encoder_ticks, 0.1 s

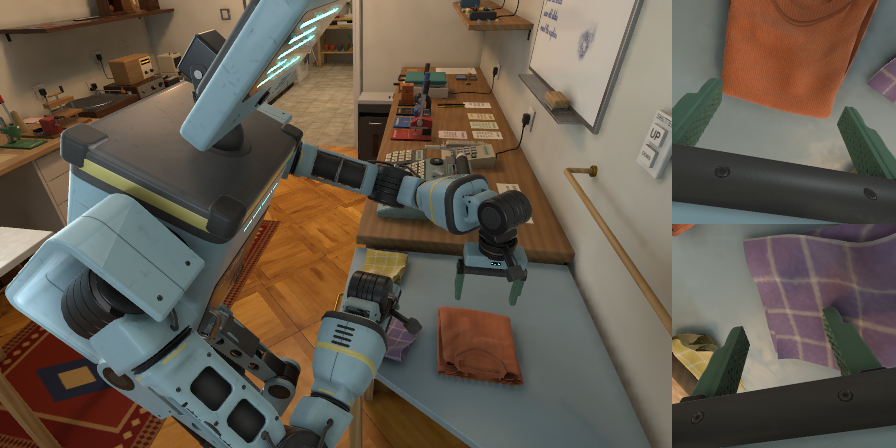R joints 67 14 -68 110 40 -79 96, 398 83 774, 16 48 -86, -27 -82 -51, 64. L joints 95 13 -58 72 59 -106 -42, 597 97 870, 0 0 -100, -100 0 0, 100. Torso joints 393. Base. Camera 423 -556 1459, -18 82 -55, 98 19 -4
2808,2204,1278,3300,2504,1154,3139,64,3128,2195,1386,2862,2720,847,1567,100,393,0,0,2048

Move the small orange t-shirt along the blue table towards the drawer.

2796,2237,1285,3329,2510,1154,3133,65,3128,2194,1386,2861,2720,847,1567,100,393,0,0,2048
